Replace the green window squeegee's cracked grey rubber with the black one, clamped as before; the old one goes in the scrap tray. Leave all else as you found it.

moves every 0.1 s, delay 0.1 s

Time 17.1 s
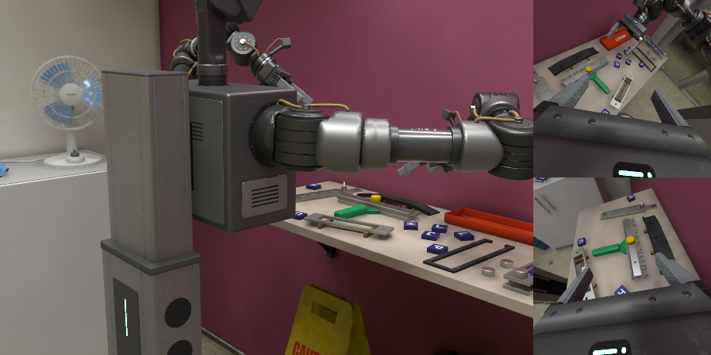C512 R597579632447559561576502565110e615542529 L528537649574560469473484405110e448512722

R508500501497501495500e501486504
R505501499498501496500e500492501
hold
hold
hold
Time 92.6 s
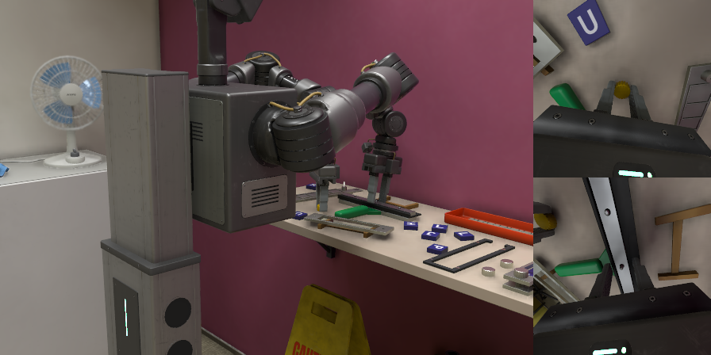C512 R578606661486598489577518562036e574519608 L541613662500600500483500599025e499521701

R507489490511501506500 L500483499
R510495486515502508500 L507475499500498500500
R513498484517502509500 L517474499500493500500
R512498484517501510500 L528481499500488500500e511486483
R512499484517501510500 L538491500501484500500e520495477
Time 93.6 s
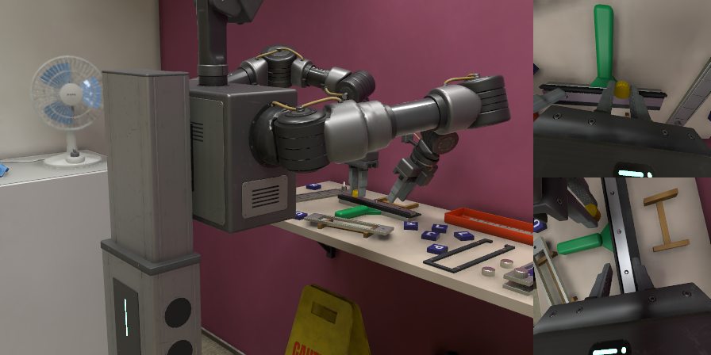C512 R589602647460582542577505564036e611530556 L569602662500600500445500583025e513517682

R512497484517502509500 L527500500501487500500
R510497486515501508500 L516500500501492500500
R507498489511501506500 L508500500
R504499494506501504500 L503500501
R501499498503500502500
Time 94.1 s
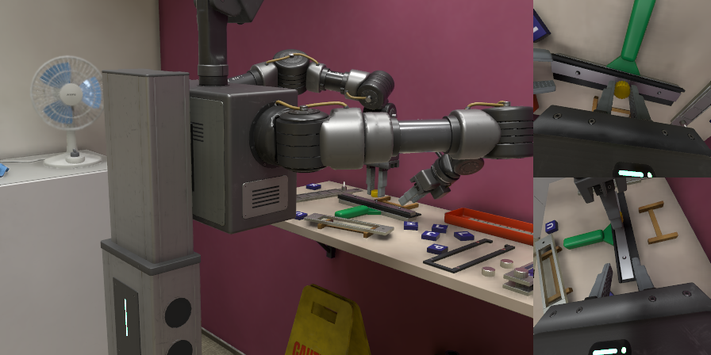C512 R594601640452565559578500562036e615541537 L578602662500600500434500575025e519520674

hold
R500500500
hold
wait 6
R499499501
hold
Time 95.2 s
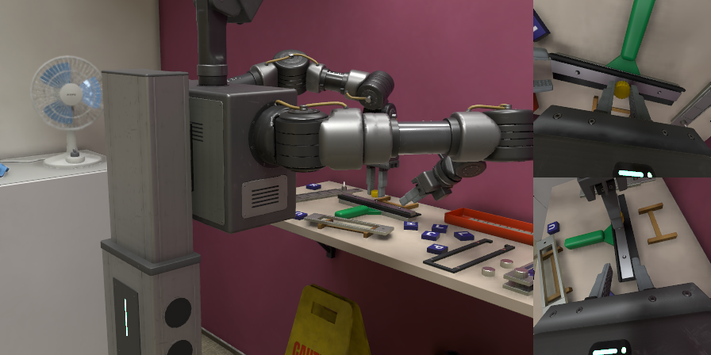C512 R594600640452564560578500563036e615541536 L578602662500600500434500576025e519520674

hold
R500500500
hold
R500503500 L500501499
R500509499 L501503499
R500514499 L501504499
R501514499 L501505499
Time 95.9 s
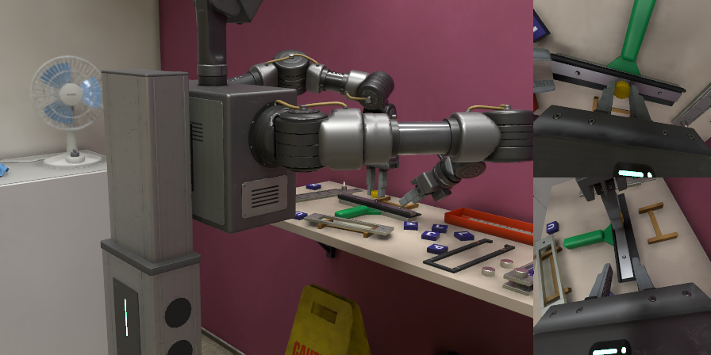C512 R594603640452564560578500563036e615543537 L578603661500600500434500576025e519521673

R501511500 L500505500
R500509500 L500505500
R499507500 L499504500
L500502500
hold
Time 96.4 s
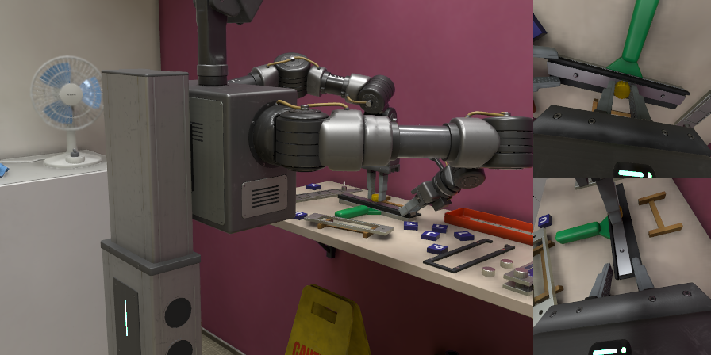C512 R594607640452564560578500563036e615545537 L578605661500600500434500575025e519522674

hold
R500501500500500500494 L500501500500523500500
L500501500500546500500e498488497
L500501500500557500500
L500501499500559500500
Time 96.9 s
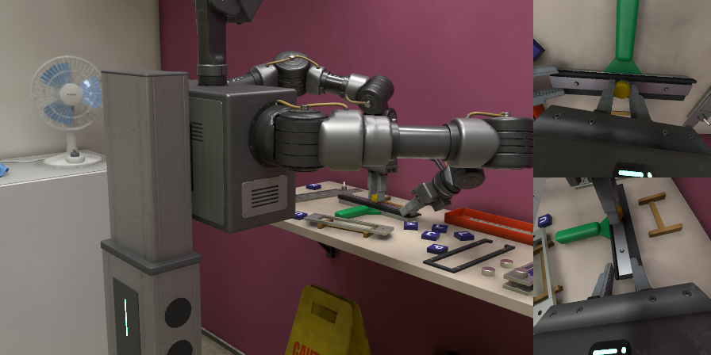C512 R594607640452564560578500563030e615545537 L578605661500600500469500595025e519518673

L500501499500559500500
L500501499500560500500
L500501499500560500500
L500501499500559500500e500494496
L500501499500559500500e501499498
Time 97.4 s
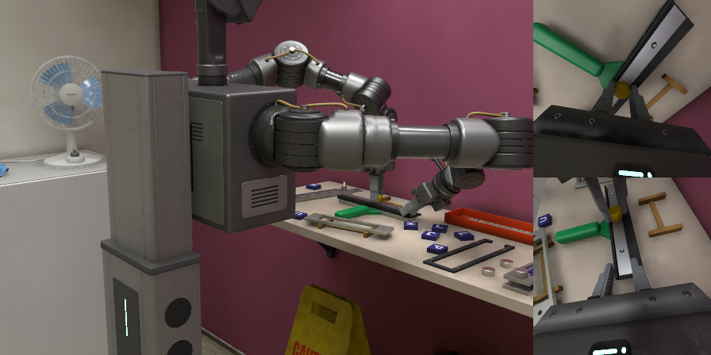C512 R594607640452564560578500563030e615545537 L578605661500600500567500575025e518513670

L500501499500559500500e501502500
L500501499500559500500e500501500
L500501500500559500500e500500500
L500501500500560500500e500500500
L500501500500559500500e500500500
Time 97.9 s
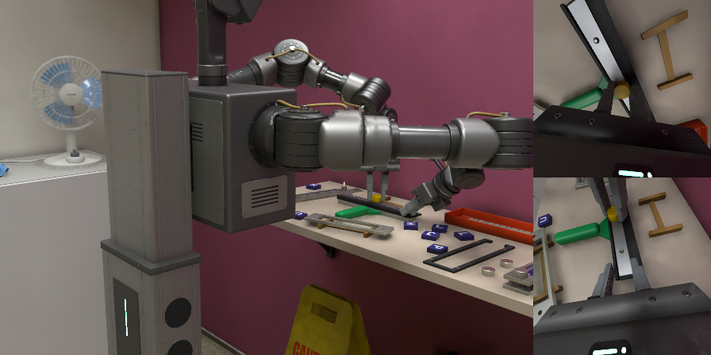C512 R594607640452564560578500563030e615545537 L578605661500600500596500471025e518513670

L499501500500560500500e500501501
L499501500500559500500e500500500
L499501500500558500500e500500500
L499501501500559500500e500500500
L499501501500559500500e500500501
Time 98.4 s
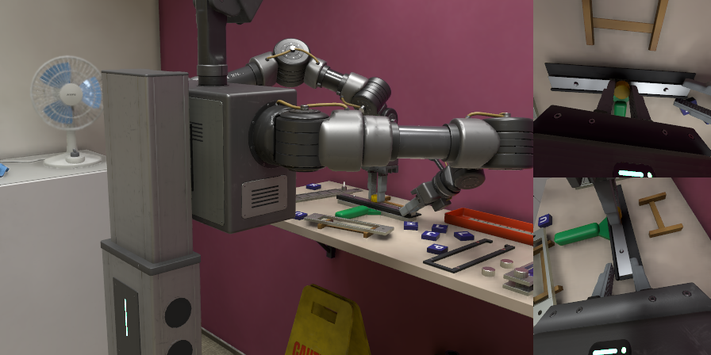C512 R594607640452564560578500563030e615545537 L578605661500600500533500406025e518513670

L499501501500559500500e500502502
L500501501500560500500e500501501
L500501502500559500500e500500500
L500501502500559500500e500501501
L500501501500559500500e500501501
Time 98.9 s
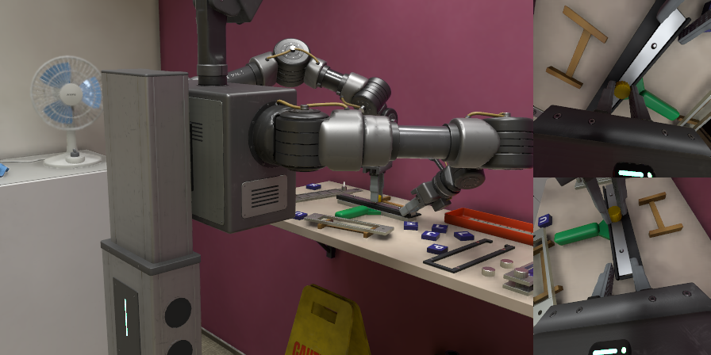C512 R594607640452564560578500563030e615545537 L578605661500600500435500424025e518513670

L500501501500559500500e500501501
L500501501500559500500
L500501501500559500500
L500501501500555500500
L501500501500536500500
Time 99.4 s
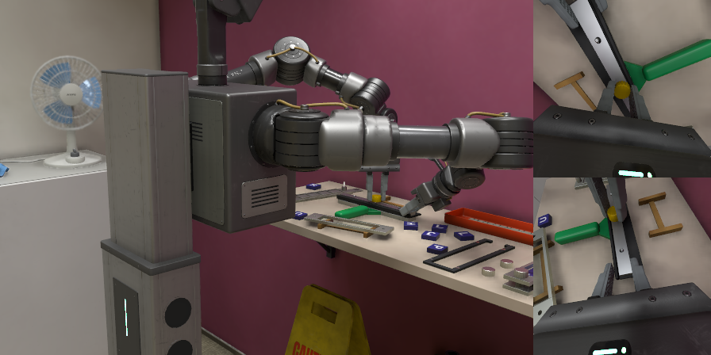C512 R594607640452564560578500563030e615545537 L578606661500600500404500526025e518510668

L501500501500515500500
hold
hold
L500500500500500500510
L500500500500500500508
hold
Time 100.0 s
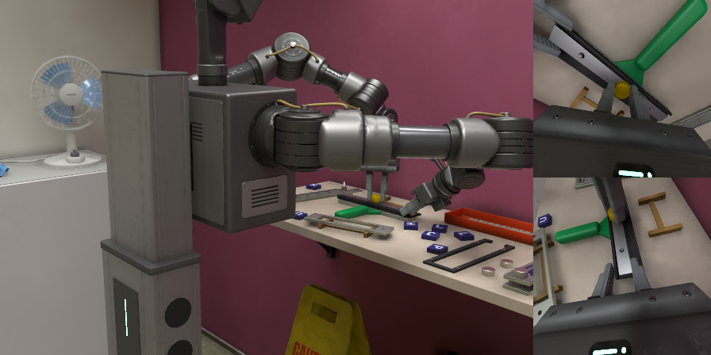C512 R594607640452564560578500563030e615545537 L578606661500600500408500539027e518509667

hold
L500500500500496500500
L500501501500476500500
L500501501500455500500
L500500500500444500500
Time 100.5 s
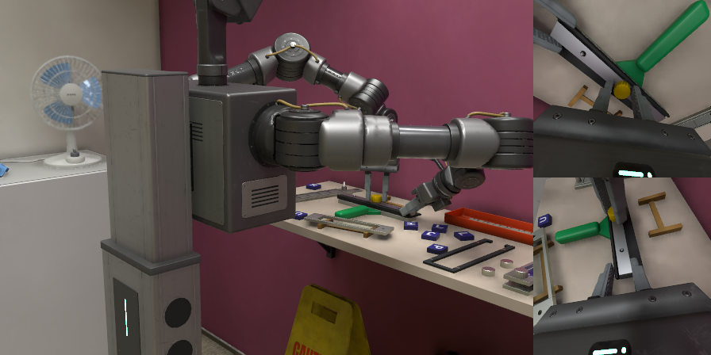C512 R594607640452564560578500563030e615545537 L578606661500600500400500509033e518511669

L500500499500442500500
L500500500500442500500
L500501501500441500500
L500500501500441500500
L500500500500441500500
